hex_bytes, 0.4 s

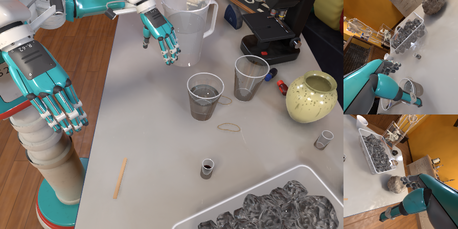R -138 273 238, 0 100 0, 71 0 -70, 63, tips 10 -8 81, 14 69 82, 3 70 83, -8 70 80, -19 69 68. L -28 379 487, 0 100 0, -71 0 70, 63, tips 10 8 81, 14 -69 82, 3 -70 83, -8 -70 80, -19 -69 68. Camera 638, 1 77 64, 100 -1 0

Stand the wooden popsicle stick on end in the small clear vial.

80080080080080080000080080080080080080080080080080080080080080080080080080080080080042C8017FE7E67CB8037E680BA02676818A3564A842A3E70D
